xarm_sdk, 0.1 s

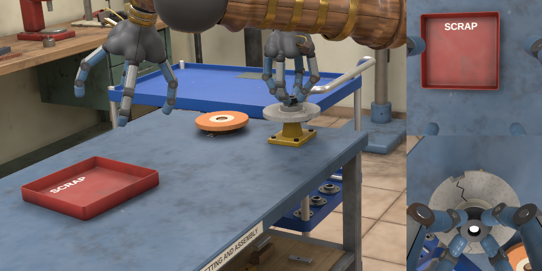R 656 81 120, 0 0 -100, 90 45 0, 33, tips 0 -26 178, 26 0 178, -1 26 178, -26 -1 178. L 651 561 216, 31 17 -93, 84 -51 19, 169, tips 0 95 179, 95 0 179, 0 -94 179, -95 0 179. Camera -636 1204 585, 80 -52 -31, -57 -82 -8
right.set_servo_cartesian([655.6, 80.7, 120.1, -179.9, 0.0, 116.5])
right.set_gripper_position(142)
right.move_thumb(0.0, -25.9, 178.4)
right.move_index(26.1, 0.1, 177.7)
right.move_middle(-0.7, 26.4, 178.3)
right.move_ring(-26.5, -0.9, 177.7)
left.set_servo_cartesian([650.6, 561.0, 216.4, 168.8, -17.8, 62.1])
left.set_gripper_position(737)
left.move_thumb(0.0, 94.9, 179.1)
left.move_index(95.0, 0.0, 179.0)
left.move_middle(0.0, -94.1, 178.7)
left.move_ring(-94.9, 0.0, 179.1)

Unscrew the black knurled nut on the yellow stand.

right.set_servo_cartesian([655.1, 80.3, 121.2, -179.8, 0.0, 140.5])
right.set_gripper_position(77)
right.move_thumb(0.0, -15.0, 172.4)
right.move_index(11.3, -0.8, 170.7)
right.move_middle(0.4, 9.5, 170.3)
right.move_ring(-11.5, 0.1, 169.9)
left.set_servo_cartesian([650.4, 561.1, 216.1, 168.8, -17.8, 62.1])
left.move_thumb(0.0, 94.6, 178.4)
left.move_index(95.3, 0.0, 178.6)
left.move_middle(0.0, -94.5, 178.6)
left.move_ring(-95.2, 0.0, 178.6)
